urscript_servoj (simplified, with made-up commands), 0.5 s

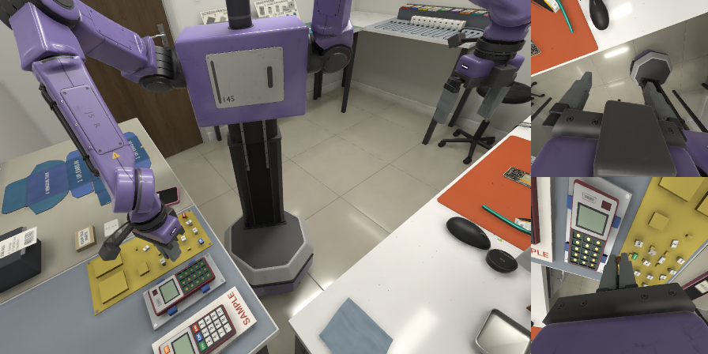R joints 137 18 15 109 129 43 50, 476 -227 60, 0 0 -100, -48 -88 0, 8. L joints 157 -14 -53 117 51 -74 -43, 349 471 257, 0 0 -100, 0 -100 0, 94. Torso joints 779. Base. Camera 807 -6 559, -74 3 -67, 11 99 -7
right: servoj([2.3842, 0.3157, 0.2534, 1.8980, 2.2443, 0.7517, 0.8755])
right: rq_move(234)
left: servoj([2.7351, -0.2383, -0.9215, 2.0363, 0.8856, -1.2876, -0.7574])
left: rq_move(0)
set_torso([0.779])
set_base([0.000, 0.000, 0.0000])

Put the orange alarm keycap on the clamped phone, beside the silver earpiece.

right: servoj([2.2163, 0.4495, 0.3796, 1.6221, 2.0663, 0.9787, -0.0998])
right: rq_move(238)
set_base([0.000, 0.000, -0.0001])
